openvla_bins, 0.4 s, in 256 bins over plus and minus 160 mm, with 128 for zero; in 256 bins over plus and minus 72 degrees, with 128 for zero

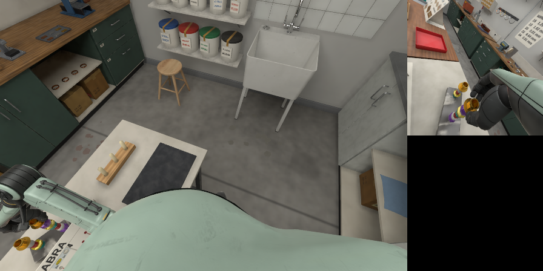R -582 293 618, 0 56 83, -95 25 -17, 36, tips 19 29 149, 31 83 150, 9 83 150, -14 49 80. Base. Camera 878, 0 -56 -83

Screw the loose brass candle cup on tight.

128 128 128 128 89 72 57 128 133 128 128 124 128 128 123 128 128 128 128 128 128 128
